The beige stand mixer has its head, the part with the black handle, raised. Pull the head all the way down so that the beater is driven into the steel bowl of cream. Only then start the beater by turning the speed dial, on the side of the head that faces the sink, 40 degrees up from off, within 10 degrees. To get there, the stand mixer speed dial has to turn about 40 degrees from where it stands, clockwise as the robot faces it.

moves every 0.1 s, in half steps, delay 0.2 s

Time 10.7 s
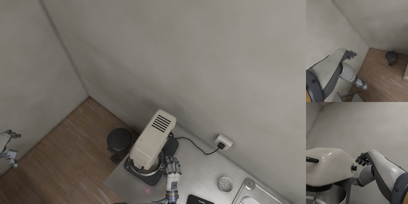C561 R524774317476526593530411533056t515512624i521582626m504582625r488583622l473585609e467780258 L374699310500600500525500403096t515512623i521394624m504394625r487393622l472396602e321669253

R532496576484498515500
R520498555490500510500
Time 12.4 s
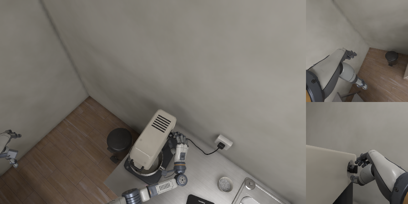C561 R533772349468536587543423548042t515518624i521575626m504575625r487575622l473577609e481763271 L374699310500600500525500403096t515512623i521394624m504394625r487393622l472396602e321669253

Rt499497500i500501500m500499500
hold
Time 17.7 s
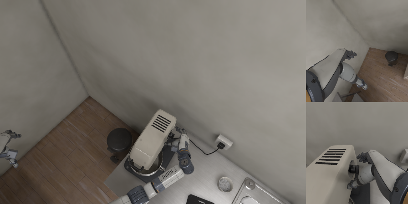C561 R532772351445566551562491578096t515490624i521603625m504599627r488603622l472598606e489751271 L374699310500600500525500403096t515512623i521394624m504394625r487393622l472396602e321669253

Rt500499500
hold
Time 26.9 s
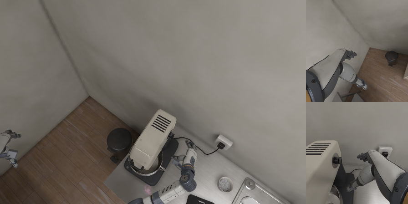C561 R543772331462575554573488568096t515488623i521604625m504606625r488607622l472602604e488761259 L374699310500600500525500403096t515512623i521394624m504394625r487393622l472396602e321669253

hold
hold
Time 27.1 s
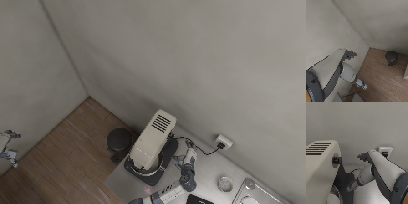C561 R543772331462575554573488568096t515488623i521604625m504606625r488607622l472602604e488761259 L374699310500600500525500403096t515512623i521394624m504394625r487393622l472396602e321669253

hold
hold
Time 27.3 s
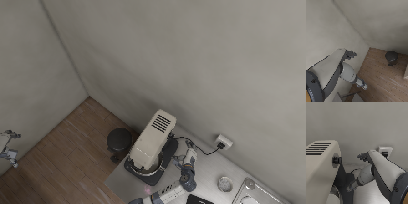C561 R543772331462575554573488568096t515488623i521604625m504606625r488607622l472602604e488761259 L374699310500600500525500403096t515512623i521394624m504394625r487393622l472396602e321669253

hold
hold
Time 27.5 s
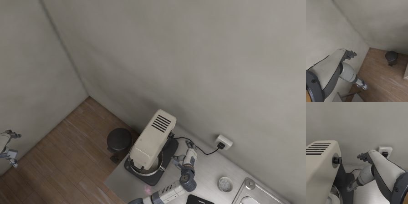C561 R543772331462575554573488568096t515488623i521604625m504606625r488607622l472602604e488761259 L374699310500600500525500403096t515512623i521394624m504394625r487393622l472396602e321669253

hold
hold
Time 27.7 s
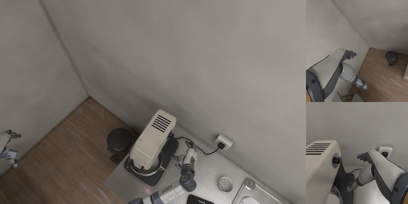C561 R543772331462575554573488568096t515488623i521604625m504606625r488607622l472602604e488761259 L374699310500600500525500403096t515512623i521394624m504394625r487393622l472396602e321669253

hold
hold
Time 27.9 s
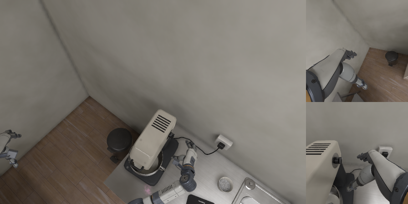C561 R543772331462575554573488568096t515488623i521604625m504606625r488607622l472602604e488761259 L374699310500600500525500403096t515512623i521394624m504394625r487393622l472396602e321669253

hold
hold
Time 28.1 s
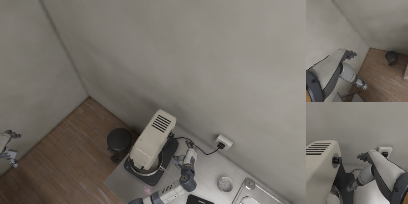C561 R543772331462575554573488568096t515488623i521604625m504606625r488607622l472602604e488761259 L374699310500600500525500403096t515512623i521394624m504394625r487393622l472396602e321669253

hold
hold
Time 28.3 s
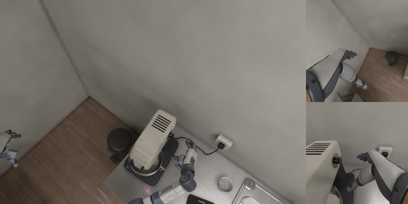C561 R543772331462575554573488568096t515488623i521604625m504606625r488607622l472602604e488761259 L374699310500600500525500403096t515512623i521394624m504394625r487393622l472396602e321669253

hold
hold
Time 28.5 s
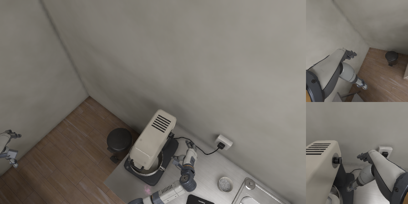C561 R543772331462575554573488568096t515488623i521604625m504606625r488607622l472602604e488761259 L374699310500600500525500403096t515512623i521394624m504394625r487393622l472396602e321669253

hold
hold
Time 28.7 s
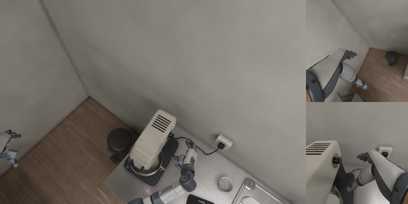C561 R543772331462575554573488568096t515488623i521604625m504606625r488607622l472602604e488761259 L374699310500600500525500403096t515512623i521394624m504394625r487393622l472396602e321669253

hold
hold
